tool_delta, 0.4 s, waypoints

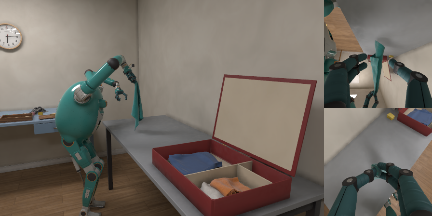R -234 155 2074, 55 81 -21, -38 2 -93, 0, tips 0 -5 142, 12 6 144, -12 6 144. L -396 354 2379, 41 57 -71, 87 -1 49, 49, tips 0 34 145, 12 -33 147, -12 -33 147. Base. Camera 608, 0 18 98, 100 0 0

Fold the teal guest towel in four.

R500500500500500500500t500517490i500484492m500486493 L500500500500500500501t500500500i500500500 B500500500
